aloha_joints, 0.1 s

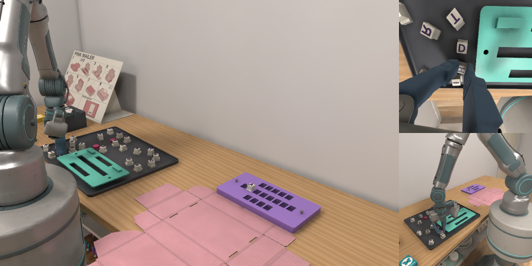R joints -61 37 121 1 22 -111, 249 397 788, -1 -1 -100, -15 -99 1, 15. Torso joints 145. Base. Camera -66 -869 1371, 55 74 -38, 81 -59 2
[-1.065, 0.649, 2.112, 0.011, 0.386, -1.936, 0.16, 0.145, 0.000, 0.000, 0.000]

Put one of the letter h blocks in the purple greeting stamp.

[-1.065, 0.641, 2.114, 0.010, 0.393, -1.935, 0.00, 0.145, 0.000, 0.000, 0.000]
